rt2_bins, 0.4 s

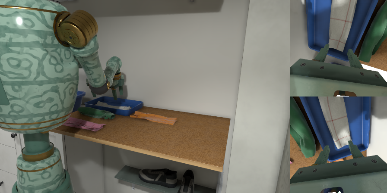R 541 -77 108, 23 2 -97, 97 -1 23, 61. L 542 85 107, 23 -2 -97, -97 0 -23, 60. Base. Camera -567 -776 440, 88 41 -25, 42 -91 1

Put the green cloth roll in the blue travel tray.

0 96 152 124 142 141 131 115 95 124 125 114 142 124 115 128 128 128
